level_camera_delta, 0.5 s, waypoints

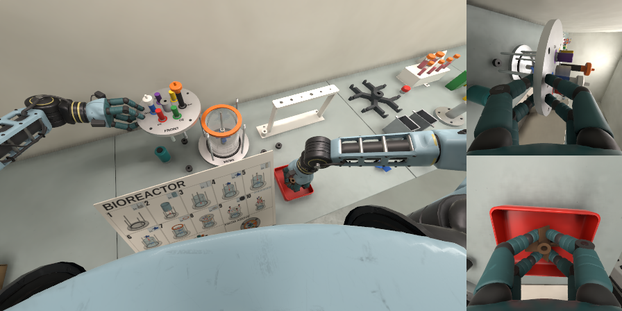R 226 610 222, 0 100 0, 34 0 -94, 4, tips 19 -11 130, 19 10 130, -19 10 131, -19 -9 130. L -303 418 381, 91 34 26, 32 -94 9, 6, tips 19 7 129, 19 -15 130, -19 -15 131, -19 7 130. Base. Camera 630, 0 88 48, 100 0 0

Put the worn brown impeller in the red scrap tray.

R501494500500500500509t500496500i500504500m500504500r500496500 L500499500500500501494t500479488i500540470m500542467r500469480 B500500500
